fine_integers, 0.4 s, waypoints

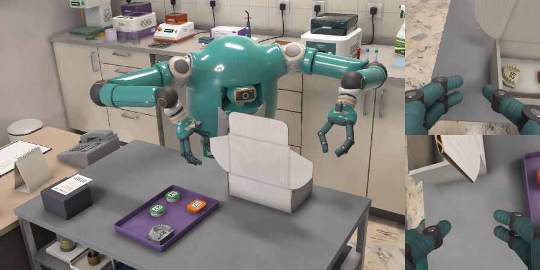R 448 -217 118, 11 42 -90, 64 -72 -26, 54, tips 0 -36 145, 12 35 147, -12 35 147. L 626 169 164, 48 -47 -74, -69 -72 0, 24, tips 0 21 146, 12 -20 147, -12 -20 147. Base. Camera 1892 -422 853, -90 13 -41, 17 98 -7
44818,-21715,11819,-25931,-9052,-3459,5409,0,-3613,14534,1151,3495,14655,-1152,3517,14672,62606,16851,16409,25027,-10080,9694,2393,0,2119,14559,1151,-2006,14674,-1151,-1961,14692,0,0,0

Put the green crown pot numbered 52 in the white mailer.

51954,-33901,7728,-24518,-15084,-5137,5428,0,-3632,14536,1152,3466,14663,-1151,3498,14681,62609,16847,16411,25037,-10083,9690,2413,0,2122,14553,1151,-1940,14671,-1151,-1972,14688,-3,0,0
